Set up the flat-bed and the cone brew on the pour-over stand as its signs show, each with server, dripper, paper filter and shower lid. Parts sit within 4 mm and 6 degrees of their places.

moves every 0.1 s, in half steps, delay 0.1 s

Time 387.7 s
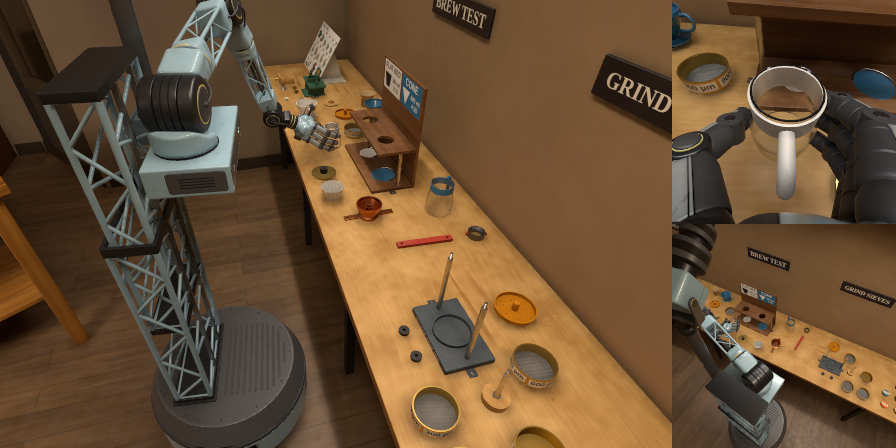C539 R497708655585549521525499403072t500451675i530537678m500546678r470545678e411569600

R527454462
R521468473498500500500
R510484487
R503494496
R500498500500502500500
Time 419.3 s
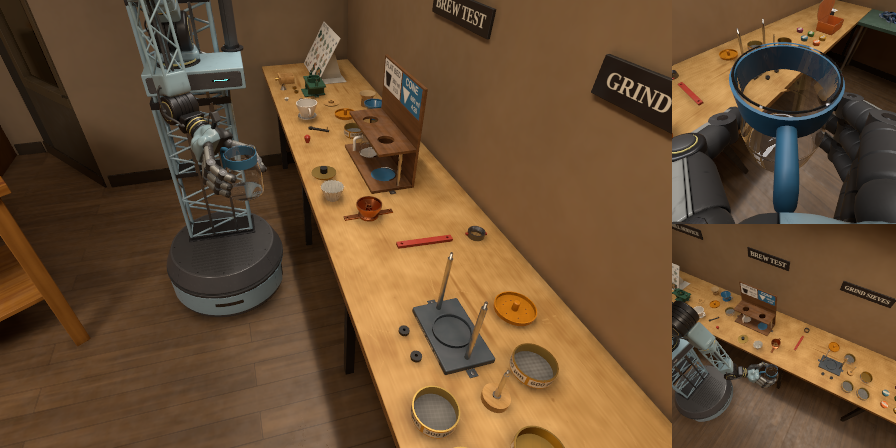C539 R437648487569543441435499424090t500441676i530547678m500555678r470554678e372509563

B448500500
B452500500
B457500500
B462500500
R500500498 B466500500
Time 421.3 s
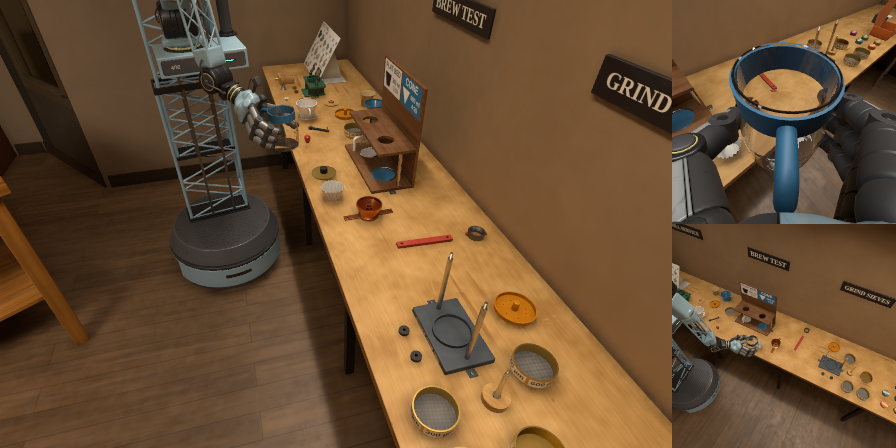C539 R466648553580543459455499410090t500441676i530547678m500555678r470554678e389509611

B500500571
B500500569
R498498502 B500500565
B500500559
B500500550
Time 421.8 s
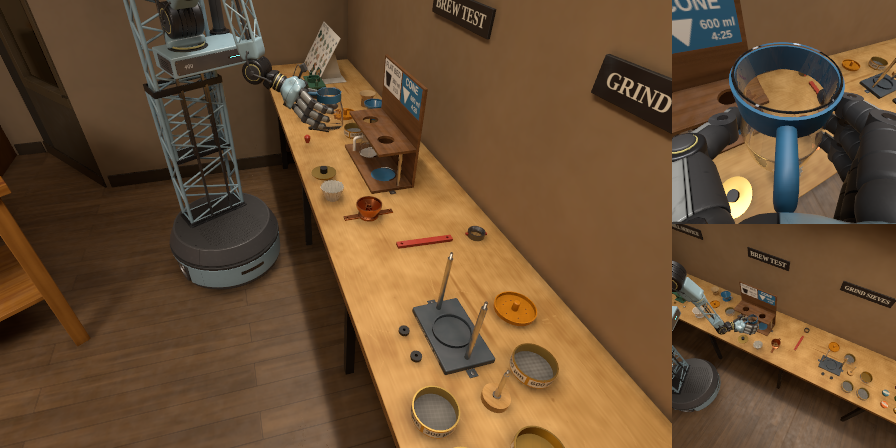C539 R500648591588543481480499402090t500441676i530547678m500555678r470554678e410508626

R498500498 B500500540
R498500496 B500500528
R498498496 B500500516
R498498496
hold
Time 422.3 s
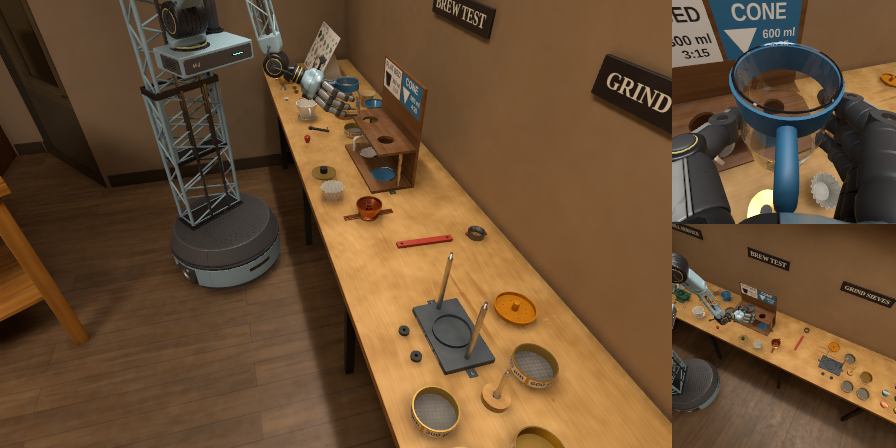C539 R512648610590543491491499400090t500441676i530547678m500555678r470554678e416509633

hold
hold
R500520498500496500500
R501544492500492500500
R504576483500486500500
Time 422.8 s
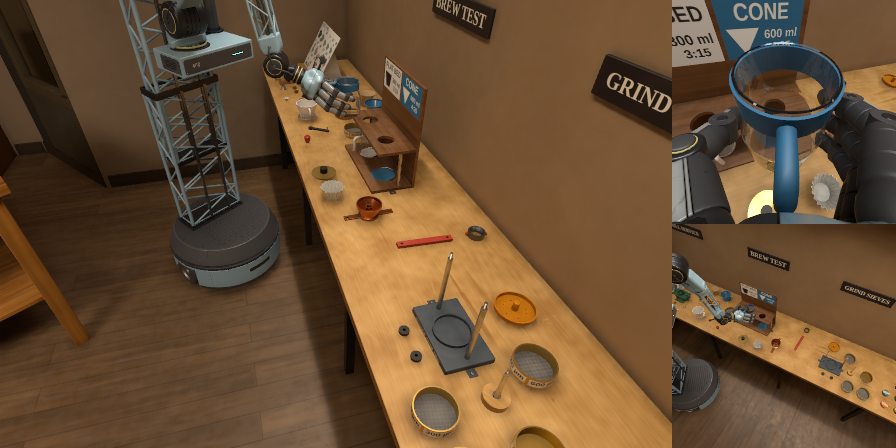C539 R511651610590543493493499400090t500441676i530547678m500555678r470554678e418513629

R506598481500480500500e540588436
R508612481502478502500e551602443
R508616481500478502500e547608445
R506616481500478500500e537612443
R503614479500478502500e527614446
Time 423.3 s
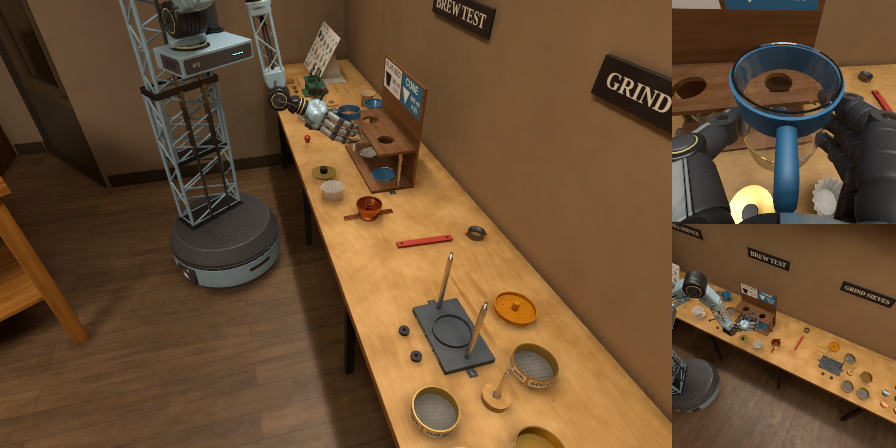C539 R514679605589544510512499401090t500441676i530547678m500555678r470554678e430540612

R504592483500482502500e519592461
R503562490500488502500e513566476
R499530494500494500500
R498508498500498500500
hold
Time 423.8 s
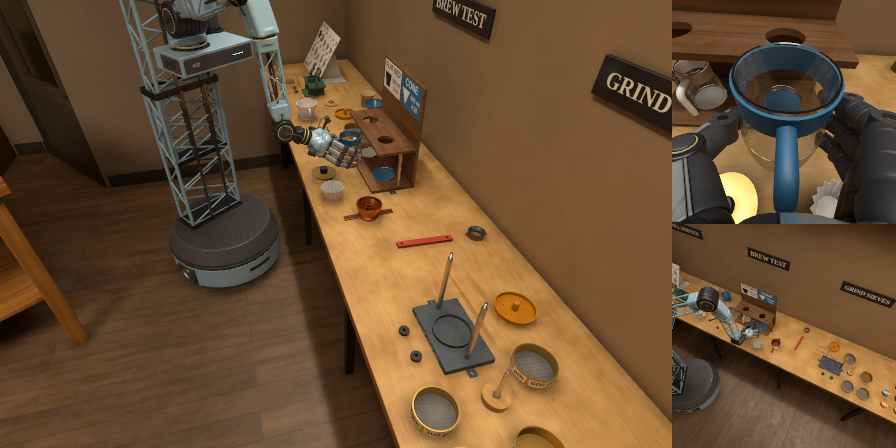C539 R514698602587544522525499403090t500441676i530547678m500555678r470554678e432556606

R500498500
hold
R504508499
R508520503
R515540504498500500500
